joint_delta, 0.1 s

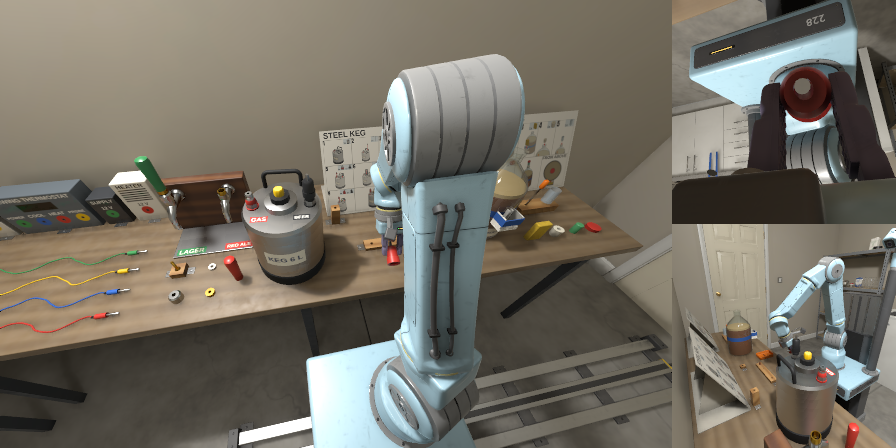R joints -20 17 -31 125 -14 77 -31, 354 -31 140, -43 5 -90, -13 -99 0, 26. Torso joints 396. Camera 18 170 633, 67 -13 -73, -19 -98 0

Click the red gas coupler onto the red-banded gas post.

R431411517514491450587474
